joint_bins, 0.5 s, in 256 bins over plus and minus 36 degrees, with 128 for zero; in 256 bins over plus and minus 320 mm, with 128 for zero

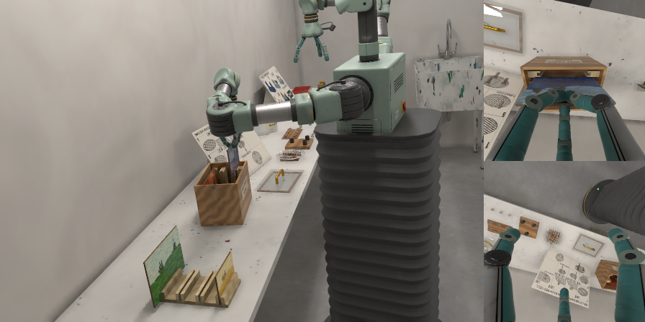R joints -8 127 24 97 -92 119 70, 371 -428 488, 0 0 -100, 0 100 0, 142, tips 0 -82 147, 71 41 147, -71 41 147. L joints 87 31 -75 102 -142 134 159, 498 142 273, 3 4 -100, -76 65 1, 0, tips 0 8 144, 5 -1 145, -10 -5 146. Torso joints 477. Base. Camera -354 1520 786, 48 -81 -34, -87 -47 -13

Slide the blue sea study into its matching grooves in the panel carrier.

128 128 128 128 128 128 128 255 128 128 128 128 128 128 128 128 128 128 129 128 129 128 128 128 30 128 128 128 128 128 128 128 128 128 128 128 128 128
